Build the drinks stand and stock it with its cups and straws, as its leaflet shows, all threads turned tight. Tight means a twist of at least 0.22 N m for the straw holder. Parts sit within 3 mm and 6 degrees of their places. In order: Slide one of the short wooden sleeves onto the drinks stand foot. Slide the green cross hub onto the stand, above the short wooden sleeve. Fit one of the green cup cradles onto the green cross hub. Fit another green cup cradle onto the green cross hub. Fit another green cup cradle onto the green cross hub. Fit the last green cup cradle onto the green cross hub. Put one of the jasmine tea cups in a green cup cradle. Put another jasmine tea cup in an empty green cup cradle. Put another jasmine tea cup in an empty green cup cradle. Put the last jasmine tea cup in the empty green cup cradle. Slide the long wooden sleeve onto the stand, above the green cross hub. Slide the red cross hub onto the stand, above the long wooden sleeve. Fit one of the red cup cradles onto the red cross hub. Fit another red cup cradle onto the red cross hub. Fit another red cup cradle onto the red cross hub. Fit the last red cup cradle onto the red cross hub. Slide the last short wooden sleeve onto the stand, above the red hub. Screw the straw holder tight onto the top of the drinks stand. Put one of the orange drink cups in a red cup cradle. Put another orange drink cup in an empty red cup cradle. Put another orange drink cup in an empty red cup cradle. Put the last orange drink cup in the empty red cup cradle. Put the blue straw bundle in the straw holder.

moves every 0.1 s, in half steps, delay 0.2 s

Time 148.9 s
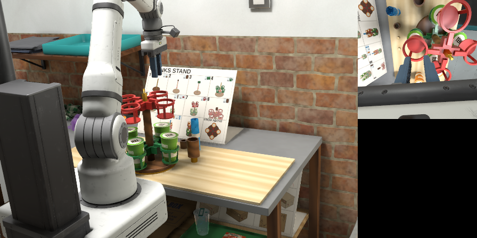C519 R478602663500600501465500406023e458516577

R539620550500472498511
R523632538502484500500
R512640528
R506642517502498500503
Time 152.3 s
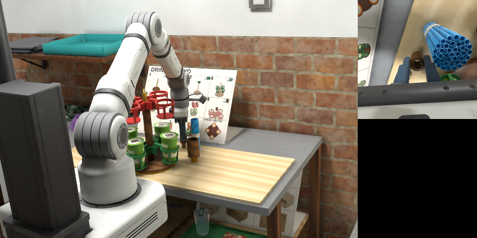C519 R494666680500600501495501400025e472551610

R501362482498498502500
R504364472498496502500
R504368460500494500500
R503378442500494500500
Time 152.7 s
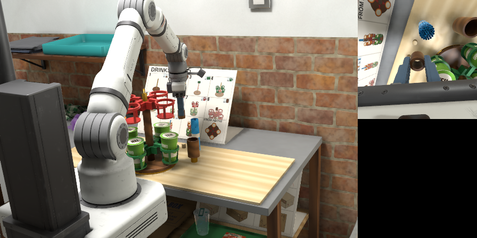C519 R494639677500600501496501400025e469538600

R499388427498492500500
R488402419498488500500
R470414417498484498500
R442428427498482498500
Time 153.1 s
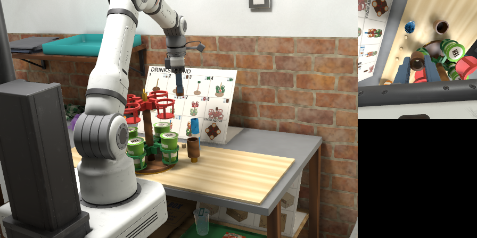C519 R494615665500600501501501400025e466523585

R416440441498482500500
R393458456498482500500
R386474465498484500500
R409492476500490500500
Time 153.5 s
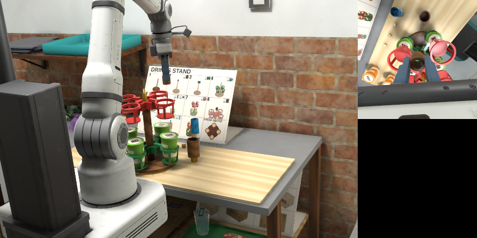C519 R481601651501600501513500401025e458512568

R441508487500494502500
R473516494
R488514498
R496508499
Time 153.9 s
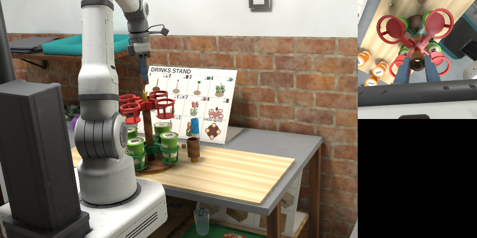C519 R465600646501600500520500402025e451508560

hold
hold
hold
R500504500
R500508500500500498500
